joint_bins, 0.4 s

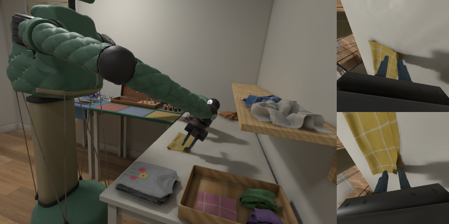R joints 80 16 -108 74 -75 83 -34, 777 9 814, -41 -6 -91, 91 -3 -41, 27. L joints 48 38 -56 81 -92 98 126, 777 228 814, -40 -35 -85, 91 -6 -41, 25. Torso joints 756. Base. Camera 931 -849 1213, -29 92 -25, 94 32 8

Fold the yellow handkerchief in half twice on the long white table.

130 128 129 127 126 126 127 87 132 127 128 126 126 128 125 69 128 128 128 128
